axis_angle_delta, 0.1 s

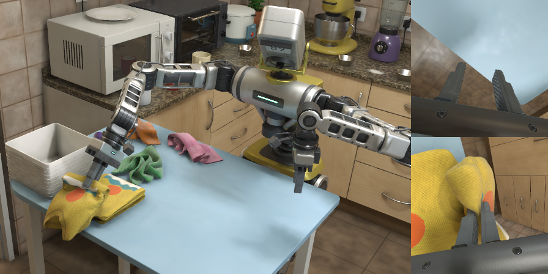R 687 -213 95, 68 2 -73, 73 2 68, 7. L 347 257 142, -1 0 -100, -85 -53 1, 40. Base. Camera 1507 774 906, -72 -52 -46, -61 79 6

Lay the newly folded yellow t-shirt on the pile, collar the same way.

right position: -1.6 -0.1 -0.7; rotation: -0.28 0.95 0.10 0.9; gripper: 0.5
base: 0.0 0.0 0.0
